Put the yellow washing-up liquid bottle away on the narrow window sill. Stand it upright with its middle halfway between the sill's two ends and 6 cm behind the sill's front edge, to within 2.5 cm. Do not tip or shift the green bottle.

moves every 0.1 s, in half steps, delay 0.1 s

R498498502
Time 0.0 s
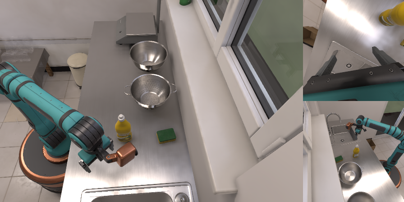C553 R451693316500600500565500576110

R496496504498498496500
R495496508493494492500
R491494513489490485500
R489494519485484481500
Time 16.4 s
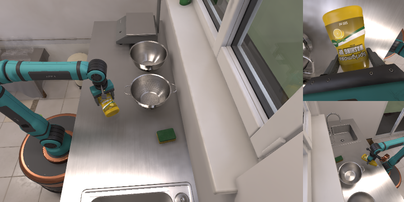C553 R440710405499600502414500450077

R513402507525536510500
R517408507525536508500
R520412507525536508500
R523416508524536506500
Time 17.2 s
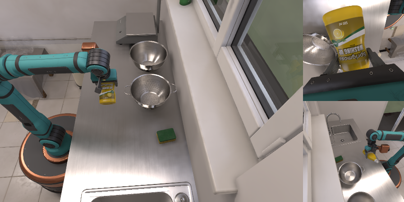C553 R448680408497594534400500492077

R537428508526538498500
R539432507528538496500
R540432505526536494500
R544434505526536492500
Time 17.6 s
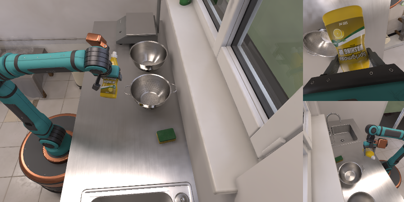C553 R455668409507587548401500515077

R546434505526536492500
R547436507525536490500
R546436505525538488500
R548438503525538486500
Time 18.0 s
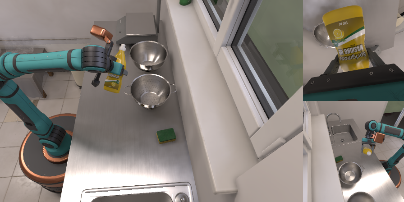C553 R464658410522578558407500537077

R550438503523538486500
R552440502523536484500
R554440502521536483500
R556440502521538483500
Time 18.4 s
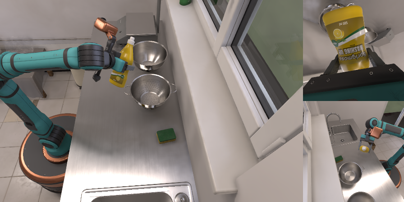C553 R472649411539568561416499554077

R556440500519538481500
R558440500519538479500
R558440500518538477500
R560438500516538477500
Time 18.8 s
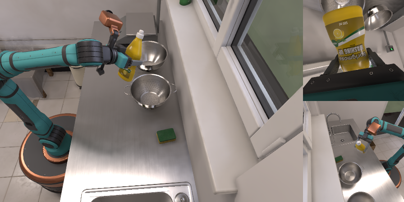C553 R484638411562554557432500574077

R560438498514538477500
R564438498514536475500
R564438498512536475500
R568436497512536473500
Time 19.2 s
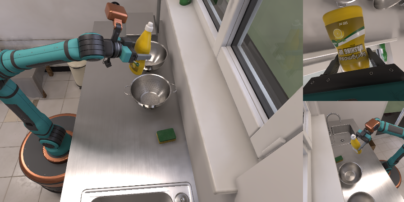C553 R496628411580539546451500587077

R570434495510538473500
R574430495508538473500
R576430497506538474500
R572430499504534474500
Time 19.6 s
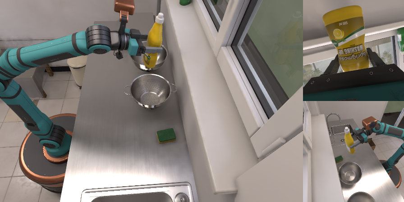C553 R509617409593525528471500596077

R566432500504530476500
R556438500503524480500
R546446501501518484500
R532458502
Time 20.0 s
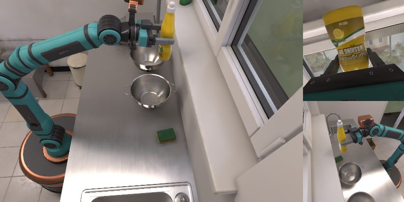C553 R522607409599512511489499599077

R520470501
R508480499
R502490500
hold
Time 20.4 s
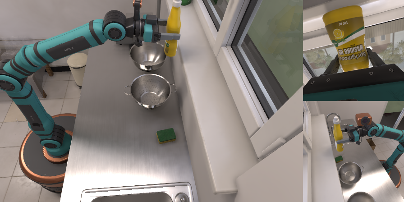C553 R526602409599509509491500600077

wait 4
R494494500
hold
hold
R512494501
